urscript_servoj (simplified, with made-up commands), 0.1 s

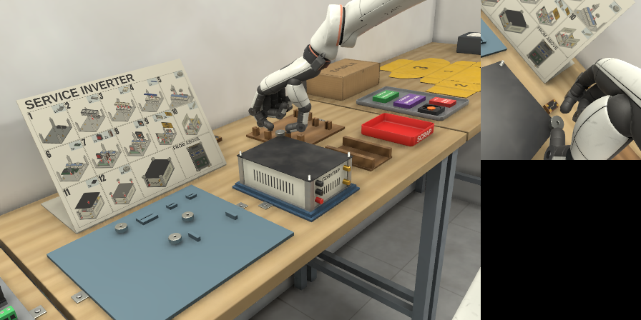R joints 19 15 100 25 40 -67, 687 -114 87, 4 0 -100, 97 23 4, 14, tips 25 42 155, 25 93 156, 8 62 105, -14 57 94, -30 55 84. Torso joints 425. Base. Camera 58 753 512, 60 -68 -42, -77 -64 -7
servoj([0.3252, 0.2701, 1.7512, 0.4358, 0.7016, -1.1643])
rq_move(228)
set_thumb([0.025, 0.042, 0.155])
set_index([0.025, 0.093, 0.156])
set_middle([0.008, 0.062, 0.105])
set_ring([-0.014, 0.057, 0.094])
set_little([-0.030, 0.055, 0.084])
set_torso([0.425])
set_base([0.000, 0.000, 0.0000])

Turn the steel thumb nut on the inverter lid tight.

servoj([0.3729, 0.3454, 1.6533, 0.4936, 0.9301, -1.5416])
set_index([0.026, 0.093, 0.157])
set_ring([-0.014, 0.057, 0.093])
